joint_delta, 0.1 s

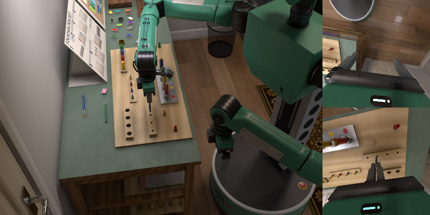R joints 86 54 -89 110 87 -88 81, 548 -262 129, 0 0 -100, 42 91 0, 4. L joints 91 43 -77 111 -85 102 -136, 532 179 244, 0 0 -100, 42 91 0, 110. Torso joints 586. Base. Camera 1037 691 1230, -34 -59 -73, -85 53 -4

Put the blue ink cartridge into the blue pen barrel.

R526552510541528476489496 L497500498502497497501500 T504 B500500500
